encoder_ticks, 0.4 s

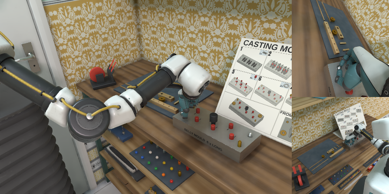R joints 24 46 78 73 -79 -45, 494 -455 41, -3 6 -100, 78 62 1, 3, tips 17 33 107, 19 58 108, 7 44 68, -10 41 61, -22 40 55. Torso joints 332. Base. Camera -100 -854 522, 63 61 -48, 65 -75 -10
2323,2571,2937,2874,1150,1532,3,17,33,107,19,58,108,7,44,68,-10,41,61,-22,40,55,332,0,0,2048

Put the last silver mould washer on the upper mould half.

2322,2571,2938,2874,1150,1532,11,17,29,108,18,64,108,7,44,69,-10,41,61,-21,40,56,332,0,0,2048
